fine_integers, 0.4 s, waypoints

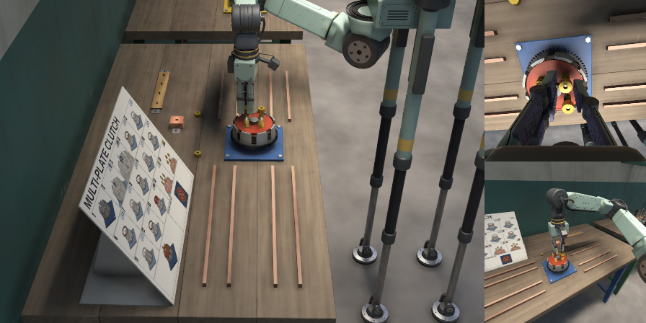R 564 221 117, 0 0 -100, -11 -99 0, 23. Base. Camera 535 1714 1052, 2 -80 -60, -100 -2 -1
56421,22101,11718,31363,-1712,-29,2266,0,0,0

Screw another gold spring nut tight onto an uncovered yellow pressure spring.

56486,22051,11734,30414,7877,-23,770,-4,2,0
